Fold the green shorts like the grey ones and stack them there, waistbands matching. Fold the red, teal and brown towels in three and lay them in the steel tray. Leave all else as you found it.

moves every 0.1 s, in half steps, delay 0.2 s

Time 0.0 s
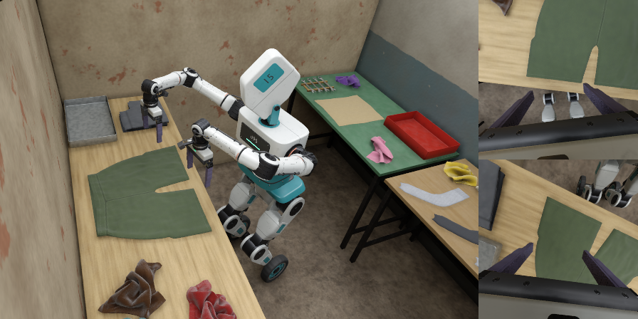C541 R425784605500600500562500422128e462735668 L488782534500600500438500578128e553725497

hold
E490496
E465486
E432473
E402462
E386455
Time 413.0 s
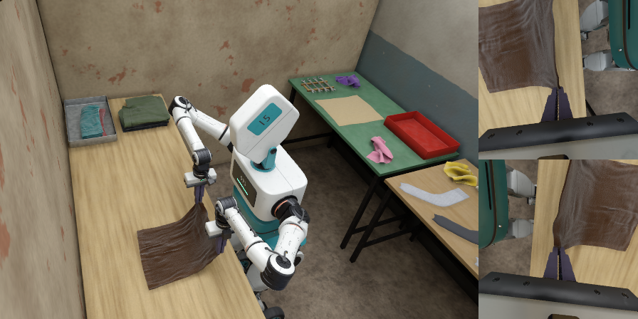C541 R490806518498600500408498461005e461728586 L517806455498600499592502539004e558735392

R477502483501500498500 L477502482
R470504478 L471504477e500502500
R462506477501500498500 L463506475501500498500
R457508477502500496500 L458508476502500496500
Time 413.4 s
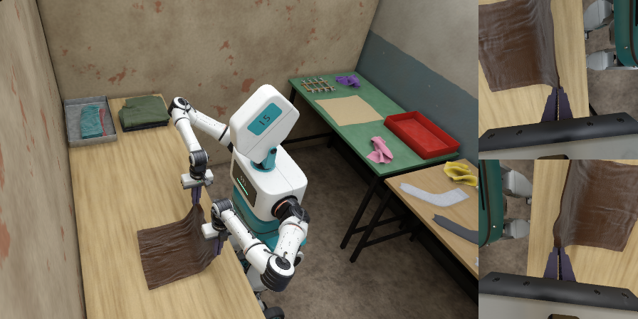C541 R487806515499600500408499461005e460729585 L514806452499600499592501539004e558736392

R458516480502500494500 L457516479502500496500
R460524483502500494500 L460524483502500494500
R461530485502500494500e492516488 L463530484503500493500
R464532487503500493500 L463532484503500493500
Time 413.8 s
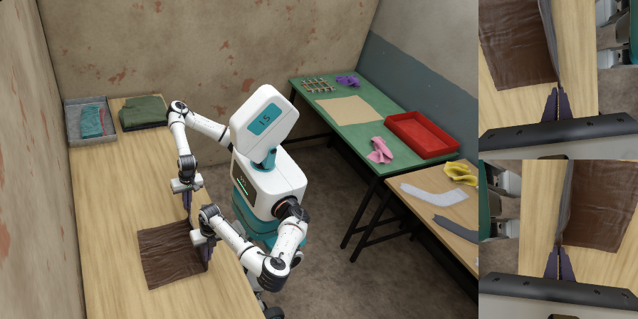C541 R478809510502600502408503460004e459732582 L504809447502600501592498539004e555738392

R467532486504500491500 L465534485503500493500
R470536485504500491500 L467534486504500491500
R471536487502500490500 L469536487504500491500
R471536487503500488500 L469536487504500491500
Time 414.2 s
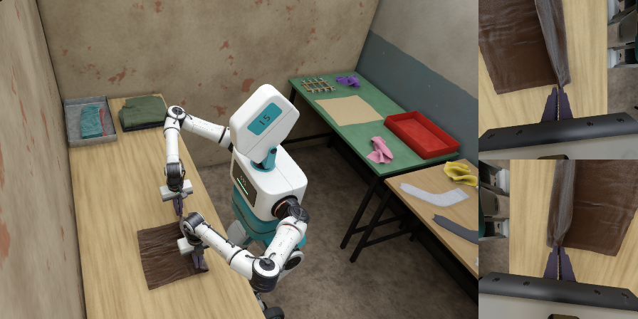C541 R470816507509599505409510461005e457737579 L497816444509599504592490539004e549742394

R471536487505500489500 L469536487505500489500e472516514
R472536488505500489500 L471534487505500489500
R476530490504500491500 L474530489504500491500
R480524491503500493500 L478526491503500493500
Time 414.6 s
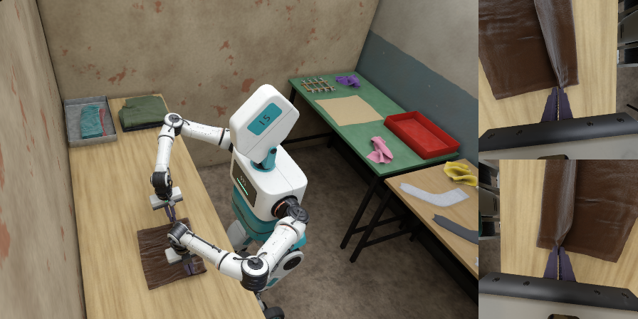C541 R464823505517598507410518461005e455743574 L490823441517598507590482538004e542747397

R485518494502500494500 L485520494502500494500
R489514495 L491512496502500496500
L494506498
R500502500500500500500
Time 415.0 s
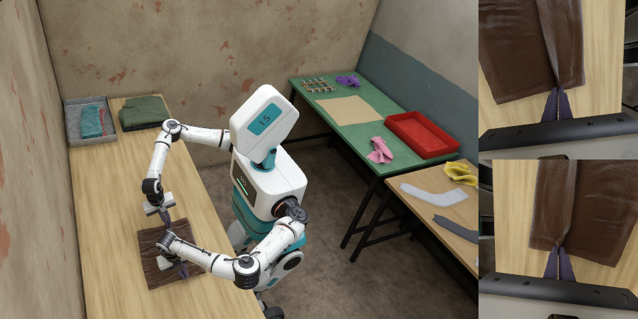C541 R459829503523597510411526462005e454748569 L485829439524597510589474538004e537751400

R500500500
hold
R500500500500500500509 L500500500500500500510
R498500499 L498500499499500502500
R494500498498500504522 L494500498498500504522
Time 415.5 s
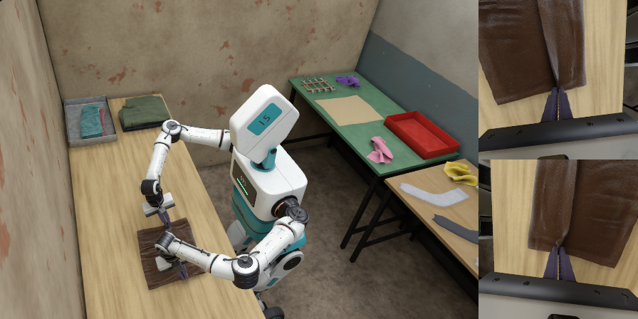C541 R459830502523597510411526462005e454749568 L485830439524597510589474538004e536752401

R491502496498500506500 L491500496498500506500
R487500494497500507514 L487500494497500507507
R485500494496500509500 L485500494496500509500
R483500493496500509503 L483500493496500509503
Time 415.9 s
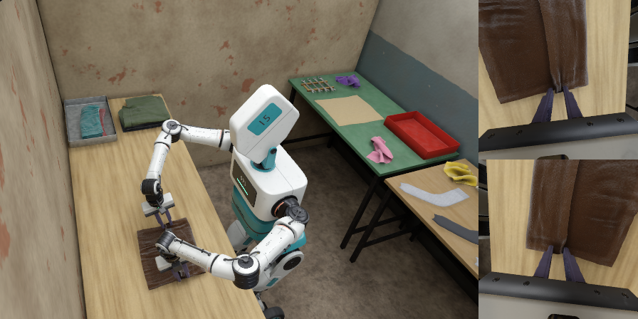C541 R457830502521597509411523461033e454748568 L484830438521597509590477538033e536751401

R482500492497500507500 L482500492496500509500
R480500491497500507504 L480500491497500507504
R478498491497500507500 L478498491498500506500
R476498490498500506504 L476498490498500506504
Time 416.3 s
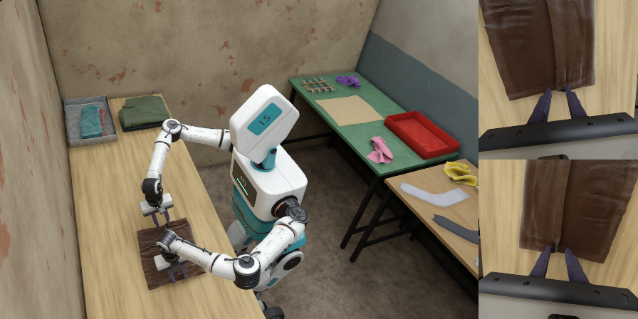C541 R454830500515599506409516461040e454748569 L480830437514599506591484539040e537751400

R473496486498500506500 L472496490498500506500
R470492485e502492486 L466492492498500504500e486492513
R464486482499500502500 L459486489e478488521
R457482479 L454482487499500502500
